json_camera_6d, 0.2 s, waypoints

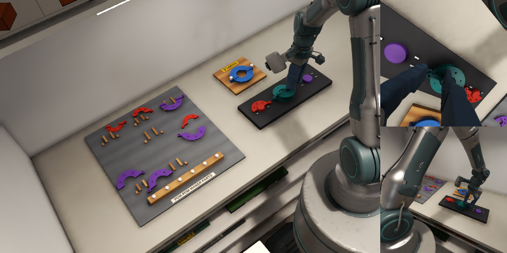R 373 -151 1353, -2 73 68, -63 52 -58, 33. Base. Camera 1074, -11 -61 -78
{"arm": {"position": [0.373, -0.151, 1.353], "rotation": [0.774, 0.445, -0.451, -0.633, 0.518, -0.576], "gripper": 0.033}, "base": [0.000, 0.000, 0.000]}

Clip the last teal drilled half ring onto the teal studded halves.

{"arm": {"position": [0.375, -0.146, 1.359], "rotation": [0.774, 0.445, -0.451, -0.633, 0.517, -0.576], "gripper": 0.029}, "base": [0.000, 0.000, 0.000]}
